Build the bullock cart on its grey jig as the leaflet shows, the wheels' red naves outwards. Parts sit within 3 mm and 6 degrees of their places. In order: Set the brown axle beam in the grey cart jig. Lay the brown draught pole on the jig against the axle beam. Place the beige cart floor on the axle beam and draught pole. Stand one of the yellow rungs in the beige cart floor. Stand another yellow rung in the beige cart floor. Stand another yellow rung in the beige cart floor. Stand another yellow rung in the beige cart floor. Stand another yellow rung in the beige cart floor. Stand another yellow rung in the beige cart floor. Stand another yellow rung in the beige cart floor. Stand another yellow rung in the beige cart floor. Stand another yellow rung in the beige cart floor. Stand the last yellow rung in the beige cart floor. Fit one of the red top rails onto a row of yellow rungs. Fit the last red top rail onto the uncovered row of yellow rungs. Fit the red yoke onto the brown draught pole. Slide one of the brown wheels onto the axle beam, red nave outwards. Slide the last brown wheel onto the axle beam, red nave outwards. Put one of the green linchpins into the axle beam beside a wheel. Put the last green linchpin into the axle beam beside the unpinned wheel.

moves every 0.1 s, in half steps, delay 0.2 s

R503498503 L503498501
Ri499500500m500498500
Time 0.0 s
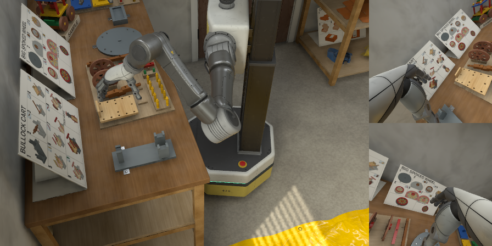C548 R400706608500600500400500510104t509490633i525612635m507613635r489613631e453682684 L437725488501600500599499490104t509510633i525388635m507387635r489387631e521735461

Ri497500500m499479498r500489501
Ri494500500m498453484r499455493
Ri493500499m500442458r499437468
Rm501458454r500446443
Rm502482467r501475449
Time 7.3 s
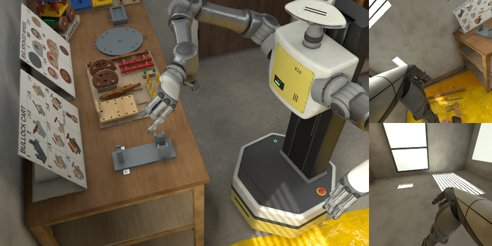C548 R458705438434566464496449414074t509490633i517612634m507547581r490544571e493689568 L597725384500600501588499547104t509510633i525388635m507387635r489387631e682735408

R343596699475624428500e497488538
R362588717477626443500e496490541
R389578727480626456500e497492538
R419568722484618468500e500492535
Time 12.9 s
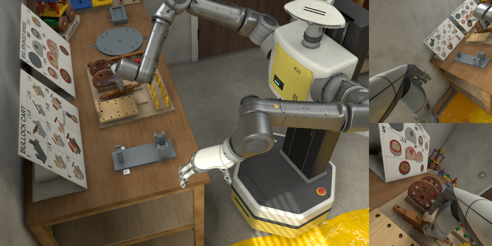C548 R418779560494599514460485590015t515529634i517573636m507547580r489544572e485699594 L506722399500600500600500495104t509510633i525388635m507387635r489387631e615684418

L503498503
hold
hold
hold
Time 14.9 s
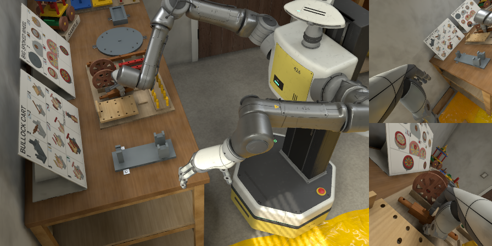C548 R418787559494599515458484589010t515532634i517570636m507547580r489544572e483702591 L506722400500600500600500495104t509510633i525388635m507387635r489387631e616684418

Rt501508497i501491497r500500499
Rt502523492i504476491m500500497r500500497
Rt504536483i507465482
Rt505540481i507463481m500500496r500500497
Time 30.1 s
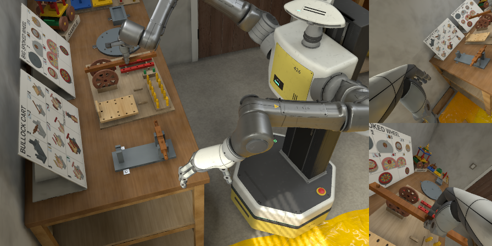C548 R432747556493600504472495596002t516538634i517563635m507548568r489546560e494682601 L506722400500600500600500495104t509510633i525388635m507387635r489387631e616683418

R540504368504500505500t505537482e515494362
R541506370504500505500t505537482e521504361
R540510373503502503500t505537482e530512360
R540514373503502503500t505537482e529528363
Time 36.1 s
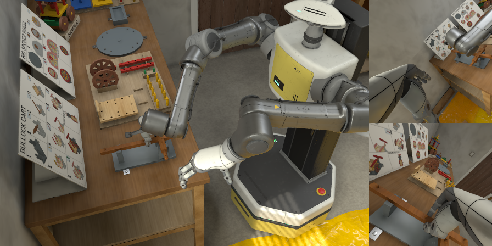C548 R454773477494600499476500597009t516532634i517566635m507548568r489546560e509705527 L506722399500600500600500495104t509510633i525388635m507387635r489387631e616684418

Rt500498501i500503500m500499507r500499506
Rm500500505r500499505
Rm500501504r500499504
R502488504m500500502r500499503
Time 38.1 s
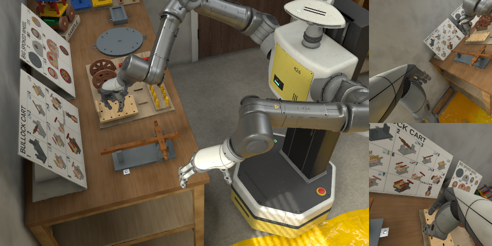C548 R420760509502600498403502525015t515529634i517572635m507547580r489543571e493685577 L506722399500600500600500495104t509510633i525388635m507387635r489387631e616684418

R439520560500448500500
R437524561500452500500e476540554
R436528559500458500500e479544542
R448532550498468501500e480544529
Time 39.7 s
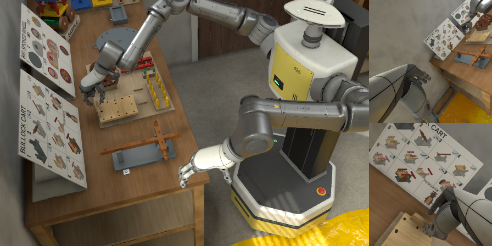C548 R399773528503600501405503470015t515529634i517572635m507547580r489543571e484700597 L506722400500600500600500495104t509510633i525388635m507387635r489387631e616684418

hold
R504508500t501503500i500498500
R504518500502500499500t500506499i500495499
R504526500t502517495i502484495m500500498r500500498
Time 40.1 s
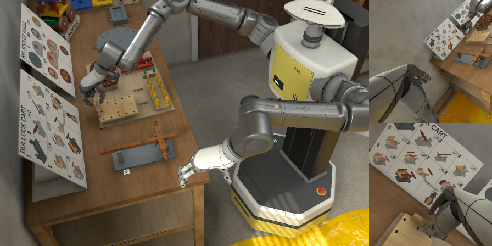C548 R399773528503600501405503470014t515529634i517572635m507547580r489543571e484700597 L506722400500600500600500495104t509510633i525388635m507387635r489387631e616684418

R503528501t500501500i499499500m500500501r500500501
R503526503t500507498i501494498m500500499r500500499
R503520503t500511497i501490497m500500497r500500497
R503510501t499495501i499504501m500500501r500500501
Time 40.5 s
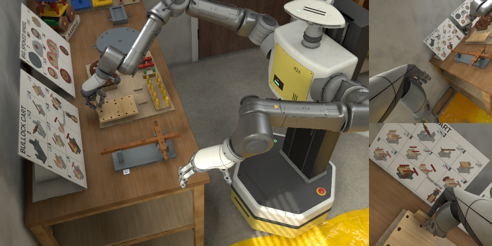C548 R399779528503600502405503470003t516537633i517565634m507547580r489543571e483703597 L506722400500600500600500495104t509510633i525388635m507387635r489387631e616684418

Rt498491502i498509503r500500502
Rt498490503i498510503m499500502
Rt499496501i499504501m499500501
Rt500502500i500498500
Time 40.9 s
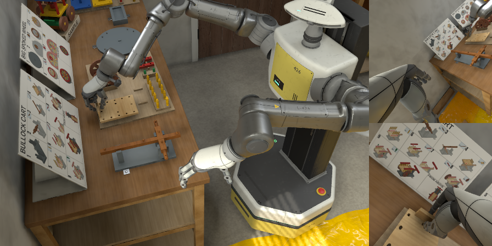C548 R399781528503600502405503470010t516532634i516570636m507547580r489543571e483704597 L506722400500600500600500495104t509510633i525388635m507387635r489387631e616684418

Rt501507500i501493500
Rt501507500
Rt501506500i501493500
Rt501506500i501493500
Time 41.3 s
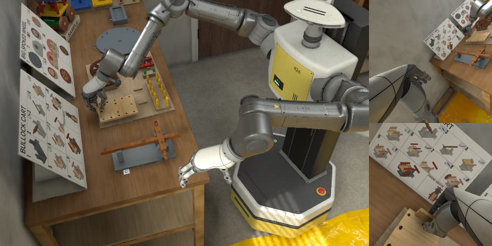C548 R399781528503600501405503470002t516537635i517564636m506547581r489543572e483704597 L506722400500600500600500495104t509510633i525388635m507387635r489387631e616684418

Rt501505500i501493500
Rt500501500i500496499
Rt502515494i503482493m501500498r500500498
Rt503530486i506469484m501500496r500500497
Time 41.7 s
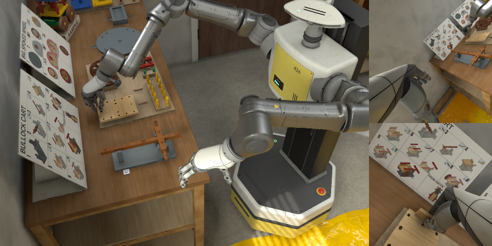C548 R399781528503600501405503470000t517539635i517561637m506547581r489543572e483704597 L506722400500600500600500495104t509510633i525388635m507387635r489387631e616684418

Rt506542477i508463477r500500497
R503496501t506542477i508465477m500500497r500500497
R503488501t506543478i508462477m500500497r500500497
R504476500t505541479i508461477m500500497r500500497e503492492
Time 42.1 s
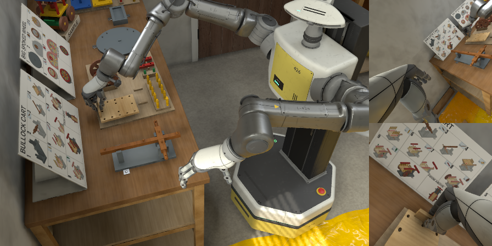C548 R399781528503600502405503470000t517540634i518559636m507547577r489543568e483704597 L506722400500600500600500495104t509510633i525388635m507387635r489387631e616684418

R511460491t506541479m500500497r500501497e506484489
R523446479t505540479i508459476m500500497r500501497e509474485
R544438456t505540479m500500497r500501497e514464476
R565436434499502498500t505539479m500500497r500501497
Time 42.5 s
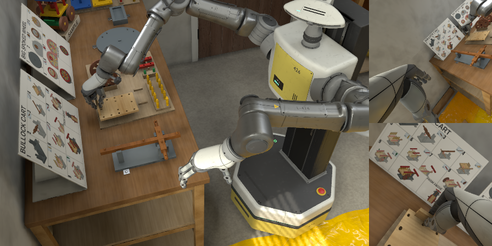C548 R401774525503600501405503470000t517542634i518560636m507547573r489544564e485699596 L506722400500600500600500495104t509510633i525388635m507387635r489387631e616684418

R578442419501502497500t505539479i508458475m500500497
R584450412501502497500t505539479m500501497r500501498e518464446
R586458409500504496500t505539479r500501499e521466438
R586462409t505539479r500501499e521472434
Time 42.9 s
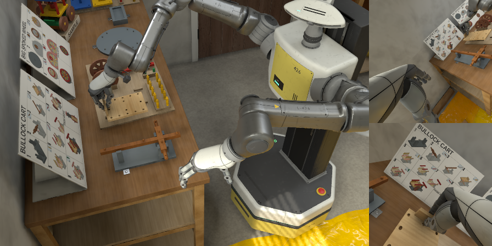C548 R416762509504600501404504471000t517542634i518560636m507548569r489545561e489690589 L506722400500600500600500495104t509510633i525388635m507387635r489387631e616684418

R588468408501502497500t505539479e522478431
R588474408501502497500t505539479e522482427
R584484414501502497500t505539479e522488427
R577492422501502497500t505539479e522494431
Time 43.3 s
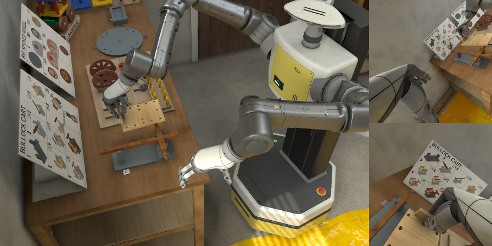C548 R434756489505600501404505473000t517542634i518560636m507548568r489546560e494684576 L506722400500600500600500495104t509510633i525388635m507387635r489387631e616684418

R557506442t505539479e515502445
R537514464499500498500t505539479e507508462
R518522486t505539479
R505522498t505539479
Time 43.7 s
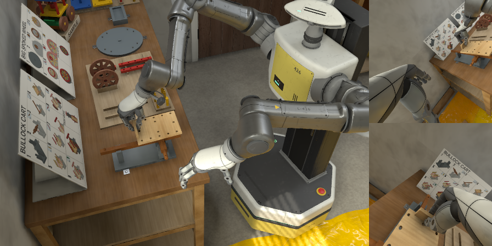C548 R448757475506600502404507474000t517542634i518560636m507548568r489546560e498682566 L506722399500600500600500495104t509510633i525388635m507387635r489387631e616684418

R501518502t505539479
R502512504t505539479
Rt505539479
R502500504t505539479
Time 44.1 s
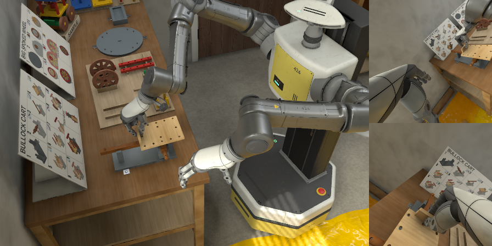C548 R448761475507600502404507474000t517542634i518560636m507548568r489546560e497684565 L506722399500600500600500495104t509510633i525388635m507387635r489387631e616684418

Rt505539479
Rt505539479
Rt505539479
Rt505539479
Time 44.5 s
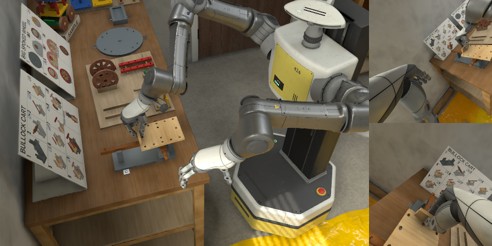C548 R448761475507600502404507474000t517542634i518560636m507548568r489546560e497684565 L506722399500600500600500495104t509510633i525388635m507387635r489387631e616684418

R500498504t505539479
Rt505539479
Rt505539479
Rt505539479
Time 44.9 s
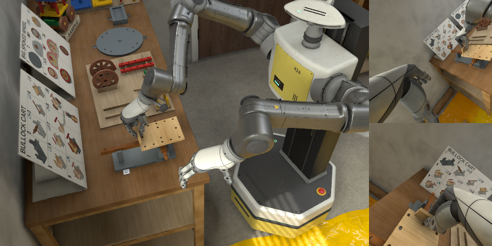C548 R448761475507600502404507474000t517542634i518560636m507548568r489546560e497684565 L506722399500600500600500495104t509510633i525388635m507387635r489387631e616684418

Rt505539480
Rt505539480
R502500505500502500500t505539480
R504504505501504502500t505539479
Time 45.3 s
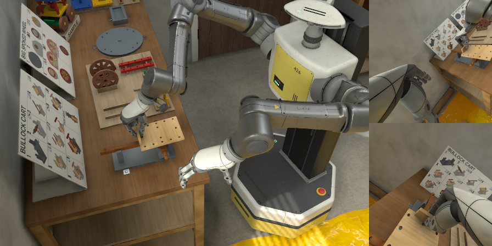C548 R447761475507600502404507474000t517542634i518560636m507548568r489546560e497684565 L506722399500600500600500495104t509510633i525388635m507387635r489387631e616684418

R504506505t505539479
R503506503t505539479
R502506504t505539479
R502506504t505539479
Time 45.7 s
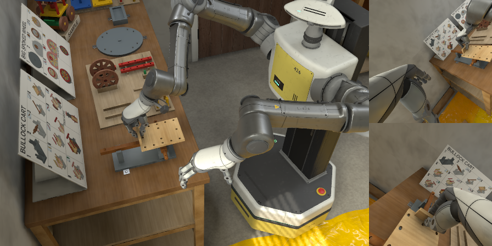C548 R448763476506600502403506476000t517542634i518560636m507548568r489546560e497684564 L506722399500600500600500495104t509510633i525388635m507387635r489387631e616684418

R502504504t505539479
R502504504t505539479
R503504503499500503500t505539479
R503504503498500505500t505539479
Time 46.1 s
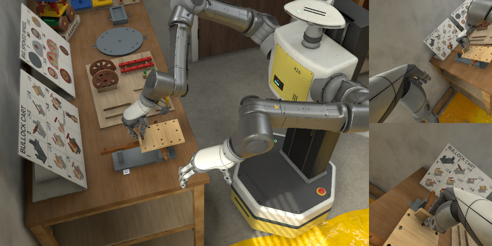C548 R448764476506600502403506476000t517542634i518560636m507548568r489546560e496685564 L506722399500600500600500495104t509510633i525388635m507387635r489387631e616684418

R503500503498500505500t505539479
Rt505539479
Rt505539479
Rt505539479
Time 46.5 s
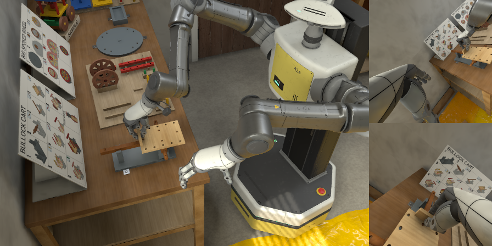C548 R448765476502600501403503476000t517542634i518560636m507548568r489546560e497685565 L506722399500600500600500495104t509510633i525388635m507387635r489387631e616684418

Rt505539479
R502500504t503521492i504477490
Rt500499500i500499500
Ri500501500
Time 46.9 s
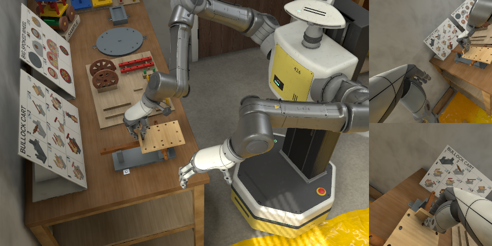C548 R448765476502600501403503476000t517542634i517560636m507548568r489546560e497685565 L506722399500600500600500495104t509510633i525388635m507387635r489387631e616684418

hold
Rt500500499i500500499
Ri500501500
Rt499496499i500505499m500500501r500500501
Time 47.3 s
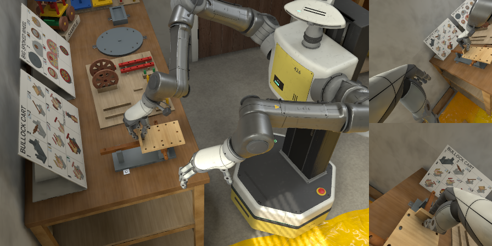C548 R448765476503600501403503476000t517539635i517562637m507548568r489546560e497685565 L506722399500600500600500495104t509510633i525388635m507387635r489387631e616684418

Rt499492500i500508499m500501504r500498505
Rt498491500i499508499m500499504r500497507
Rt499495501i499505500m500498508r500497507
Rt500498500i499501500m500499505r500499506
